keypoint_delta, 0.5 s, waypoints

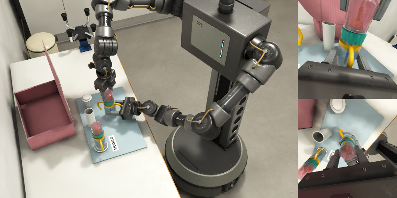R -222 1194 1084, 0 100 0, 45 0 89, 48. L -221 1298 1084, -97 17 19, 20 0 98, 56. Base. Camera 1366, -2 75 66, 100 2 0

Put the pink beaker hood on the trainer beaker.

R499508500504500507497500492 L500500500498500495500500505 B500500500
